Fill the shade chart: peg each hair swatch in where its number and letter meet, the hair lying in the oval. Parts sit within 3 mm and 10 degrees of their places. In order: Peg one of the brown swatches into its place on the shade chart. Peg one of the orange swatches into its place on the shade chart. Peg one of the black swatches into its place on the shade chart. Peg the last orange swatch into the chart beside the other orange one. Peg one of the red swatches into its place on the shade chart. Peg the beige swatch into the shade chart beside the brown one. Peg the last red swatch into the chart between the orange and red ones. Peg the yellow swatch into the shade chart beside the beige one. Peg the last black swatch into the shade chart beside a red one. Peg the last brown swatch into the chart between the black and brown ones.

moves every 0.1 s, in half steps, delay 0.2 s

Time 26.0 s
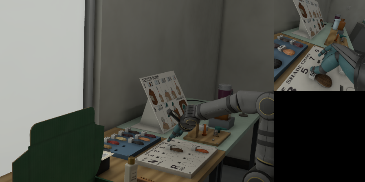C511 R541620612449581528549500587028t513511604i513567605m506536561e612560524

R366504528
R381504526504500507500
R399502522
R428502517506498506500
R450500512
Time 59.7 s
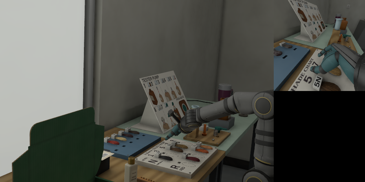C511 R540621617441574533548500588028t513512604i513566605m506537557e610560526

R367502500496500493500m500499503
R367502500496500493500
R367502500496500493500
R370502500497500494500e410554553
R370502500497500494500
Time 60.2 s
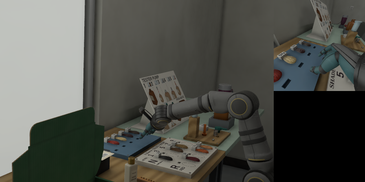C511 R512621617445578531549500587028t513511604i513567605m506536562e592564537

R374502502497500494500
R387500501496498496500
R405500499497498494500
R432498501497500497500
R455498502497500497500
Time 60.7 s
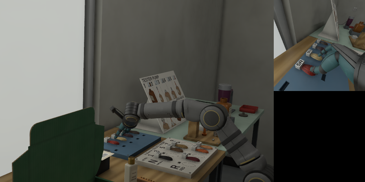C511 R486622617450582528548500588028t513511604i513567605m506536562e572578547

R477496502499500499500
hold
hold
hold
hold
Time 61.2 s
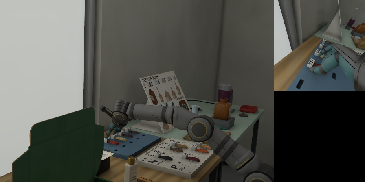C511 R478621617451583527548500588028t513511604i513567605m506536562e562589550

hold
hold
R503500500
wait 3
R494508503t500503500i500497500
R487518507t500505500i500495500
R484526510t500505500i500495500
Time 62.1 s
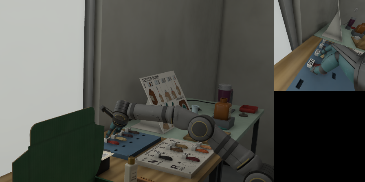C511 R478621617451583527548500588028t513511604i513567605m506536562e563589550

R484526510t500505500i500495500
R487520507t500504500i500495500
R490514504t500504500i500495500
R494506503t500504500i500495500
Rt500504500i500494500
